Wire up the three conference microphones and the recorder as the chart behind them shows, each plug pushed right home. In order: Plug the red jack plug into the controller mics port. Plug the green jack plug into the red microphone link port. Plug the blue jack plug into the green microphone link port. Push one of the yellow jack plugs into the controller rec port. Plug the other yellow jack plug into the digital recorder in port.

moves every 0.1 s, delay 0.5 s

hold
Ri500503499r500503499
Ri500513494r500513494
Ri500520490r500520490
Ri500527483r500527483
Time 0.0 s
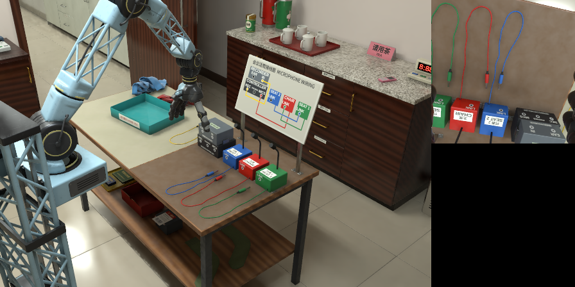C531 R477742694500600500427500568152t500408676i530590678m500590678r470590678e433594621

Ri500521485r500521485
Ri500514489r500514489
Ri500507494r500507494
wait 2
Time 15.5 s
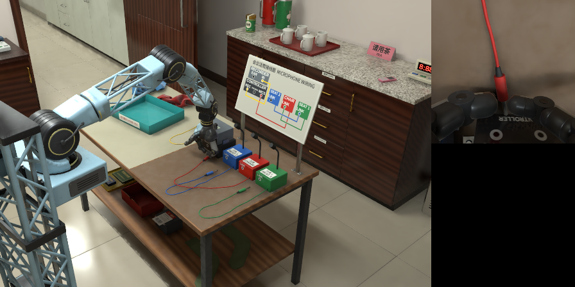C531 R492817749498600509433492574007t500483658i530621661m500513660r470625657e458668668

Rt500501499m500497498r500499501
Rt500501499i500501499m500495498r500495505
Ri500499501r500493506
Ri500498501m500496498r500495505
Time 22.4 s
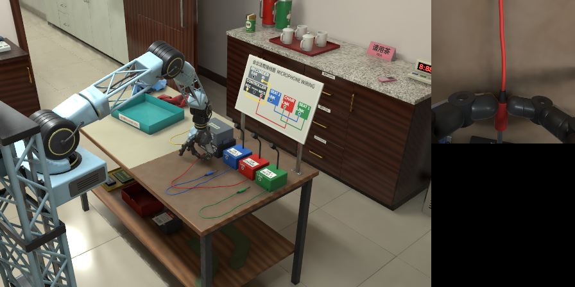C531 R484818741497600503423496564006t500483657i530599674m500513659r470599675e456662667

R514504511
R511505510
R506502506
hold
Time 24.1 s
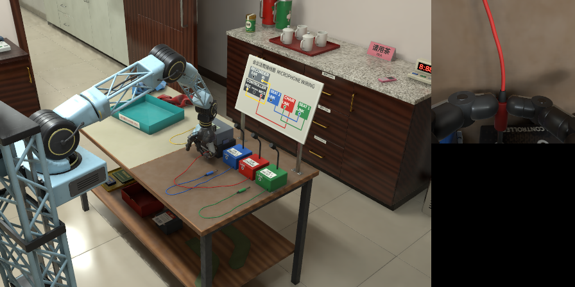C531 R490818747494600507438491578006t500483657i530595676m500513659r470597676e458668667

R505498505505495495500
R507498506502494498500
R507498506500493500500
R507498507500493501500
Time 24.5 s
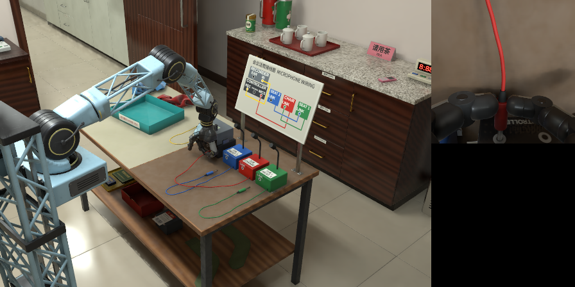C531 R492818749499600510437492577006t500483657i530595676m500513659r470597676e456667668

R508497508500493500500
R509498509500495500500
R507499508500497500500
R505498506
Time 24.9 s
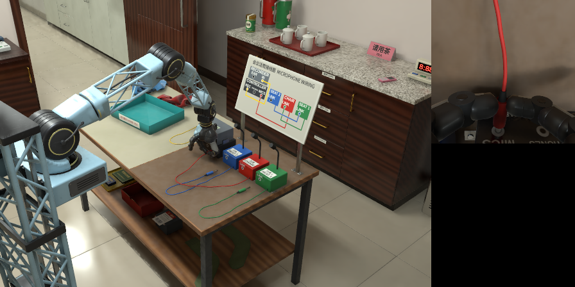C531 R494818750502599513431492572006t500483657i530595676m500513659r470597676e457667668

R504498505
hold
hold
hold
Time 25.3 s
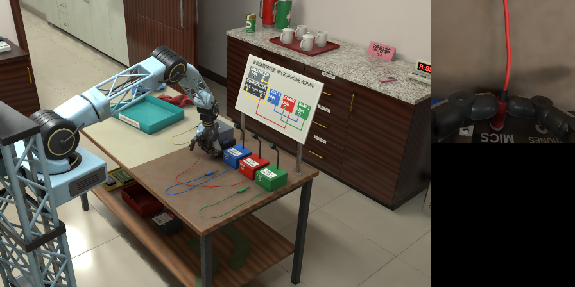C531 R496818752501599513427492568006t500483657i530595676m500513659r470597676e459670667

R503499504t500508496m500486493
R502499503t500500501m500499500
R502500502t500499500m500499500
R501501501m500500499
Rt500499499m500500499
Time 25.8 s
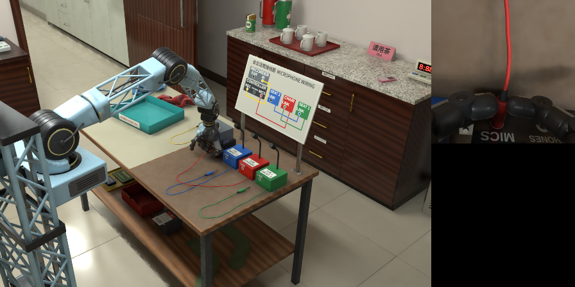C531 R496818752501599513427492568007t500483657i530595676m500513659r470597676e459670667

R499501499i500502499m500501500r500502499
R495499496t500495500i500504498m500505500r500503498
R491497491499501501500t500493501i500516492m500508500r500515491
R486492487498505503500i500520489r500516490
R484488482496508504500t500498501i500516490m500503500r500516489
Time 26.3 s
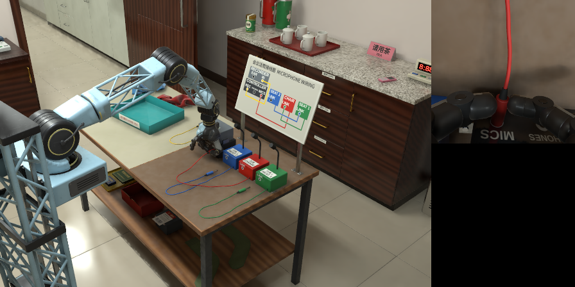C531 R496818752501599513426492567010t500481657i530595676m500515660r470597676e459670667

R488483475495510505500t500501500i500513490r500514490
R495482466494510505500t500502500i500509492m500499500r500510492
R511484458496507503500i500507494r500506495
R525489453r500503497
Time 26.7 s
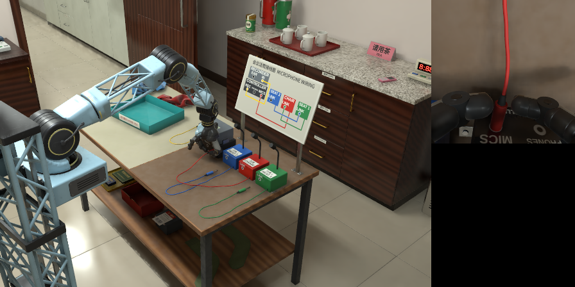C531 R493817749500599512428491569023t500475657i530609669m500521660r470609669e459666666

R533493450498501501500
R535495450498502500500
R534498451
R534501451499501499500
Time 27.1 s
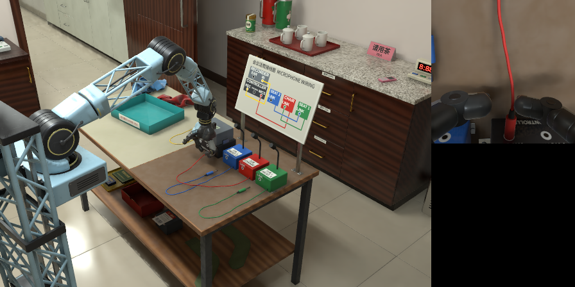C531 R491810737496600507438492578022t500476657i530623658m500522660r470623659e459656661

R535503450499501499500
R535505450
R534507451499502500500
R533510452498502499500e515505477
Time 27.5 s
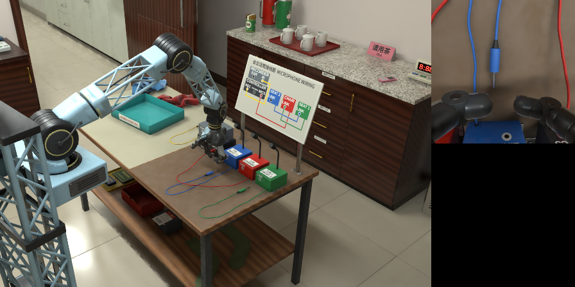C531 R504808717496600505440493579021t500477657i530624657m500521660r470624657e467651649

R530511456e513506480
R526510462e512507482
R520508471e510506484
R514506480e506504490
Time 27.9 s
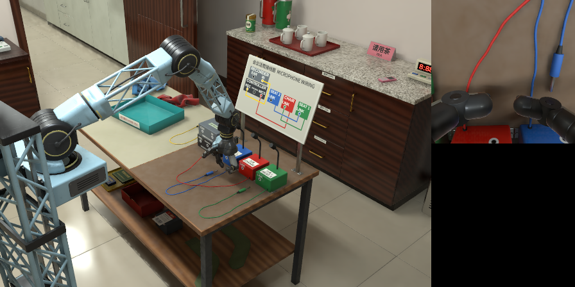C531 R518810697497600505441495580021t500477657i530624657m500521660r470624657e474651637

R506503491e503502495
R502501497499501499500e500501500
Re499500502
hold
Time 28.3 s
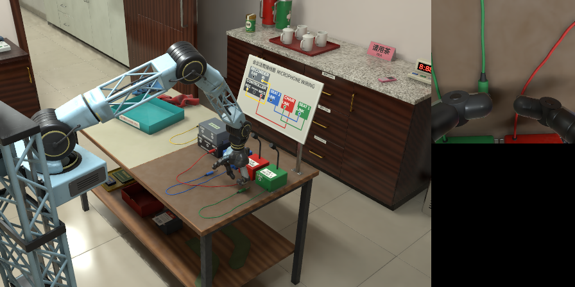C531 R528814682498600503442496581021t500477657i530624657m500521660r470624657e479653629

hold
R500508500
R500515501500499501500
R500520501
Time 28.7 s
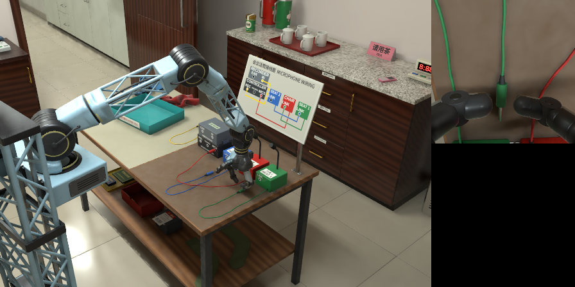C531 R530815679498600503442497582021t500477657i530624657m500521660r470624657e480654628

R501517500
R500515500
R500512500
R499511500
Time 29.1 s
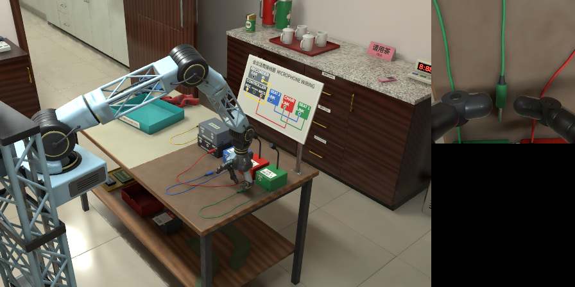C531 R530818679498600502442497581021t500477657i530624657m500521660r470624657e481656629

R500509500
R500505500
R500502500
Rt500499501
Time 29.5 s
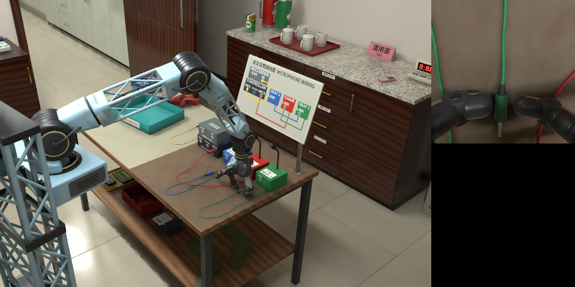C531 R530824680497600502442497581021t500477657i530624657m500521660r470624657e482662629

hold
Rt500499502
Rt500502501m500497500
Rt500504501m500495500
hold
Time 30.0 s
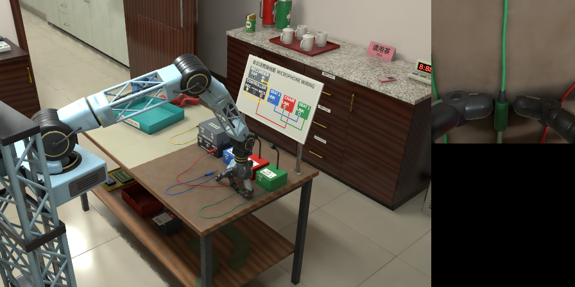C531 R530826680498600502442497581021t500477657i530624657m500521660r470624657e482664630

Rt500504501m500495500
Rm500495500
Rt500499501m500499500
Rt500504498i500497503m500491495r500497503
Rt500510494i500494505m500481488r500494505
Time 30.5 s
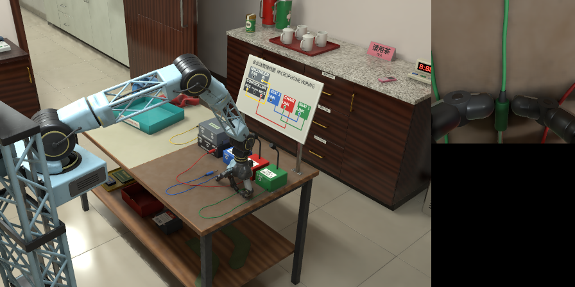C531 R530826679498600502442497581014t500480657i530624657m500517660r470624657e482663630

Rt500516490i500493506m500475482r500493506
Ri500492506m500477484r500492506
R500497501t500517491i500492506m500476485r500492506
R500491500i500492506r500492506
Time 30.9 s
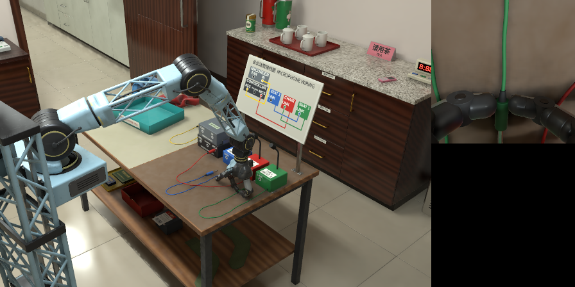C531 R530826680498600502442497581010t500481657i530624657m500515660r470624657e482663630

R499483501i500492505r500492505
R497477503501499500500i500492505m500475484r500492505
R491475510i500492505r500492505
R483476517501498501500t500515491i500492505r500492505
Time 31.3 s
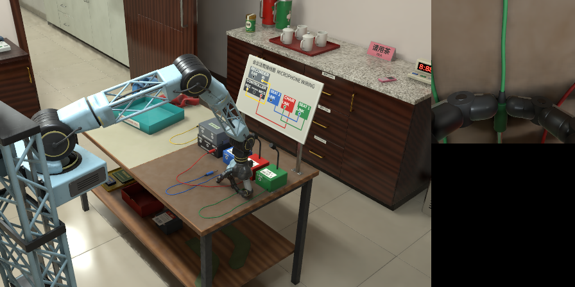C531 R530826680498600503442497581007t500483656i530616664m500513658r470616664e483663630

R474480527501497502500i500492504r500492504
R469486533502497502500
R470496533502498502500i500496502r500495502
R476506529502498502500i500496501r500496502
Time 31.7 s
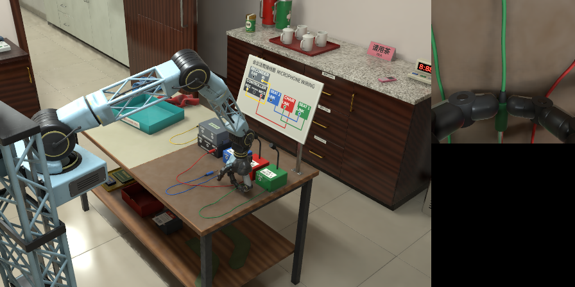C531 R529818681498600504441496581006t500483656i530605671m500513659r470605671e481657629

R489511524
R504511519
R513509515
R514507512
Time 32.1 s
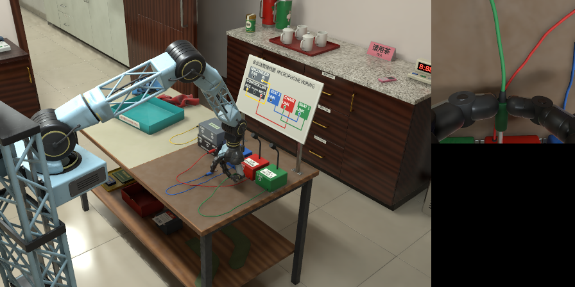C531 R518812693496600506438493578006t500483656i530597675m500513659r470597675e476652634

R509505507
hold
R501500501
hold
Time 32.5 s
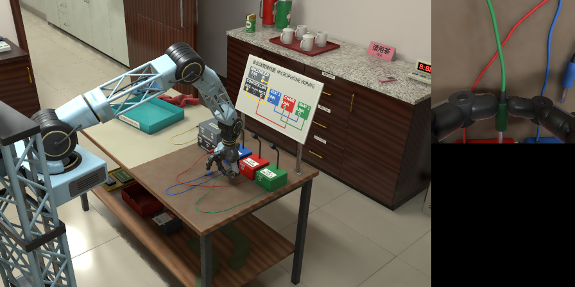C531 R517816701494600506437491577006t500483656i530594676m500513659r470594677e477658638

hold
R504500503
R508499506
R509500507
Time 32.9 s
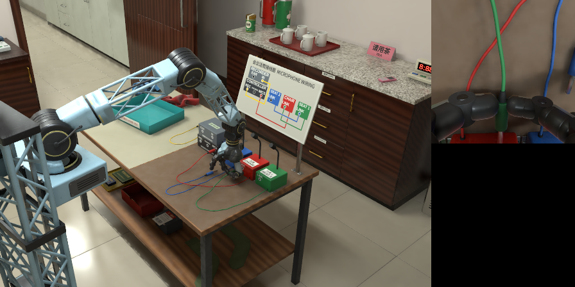C531 R520818703494600507437491577006t500483656i530594676m500513659r470594677e477661639

R507500505
R506500505
R506500505
R506500505502500497500
R505500504505500494500
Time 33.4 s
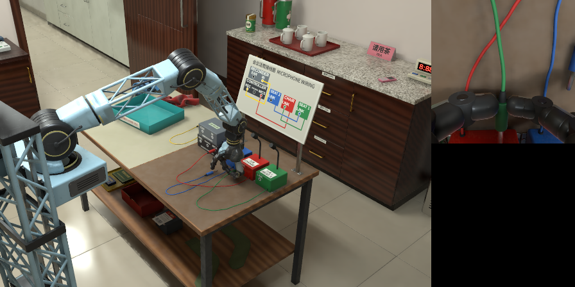C531 R521818705494600507437491577006t500483656i530594676m500513659r470594677e478663639

R504499504506498493500
R504499505506496493500
R506498506503494496500
R507497507501493499500
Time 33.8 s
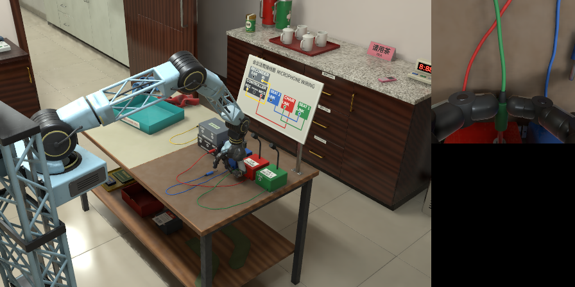C531 R524818707494600507437491577006t500483656i530594676m500513659r470594677e478665640

R506498507500493501500
R507498508500494500500
R508498509500495500500
R508498510500496500500
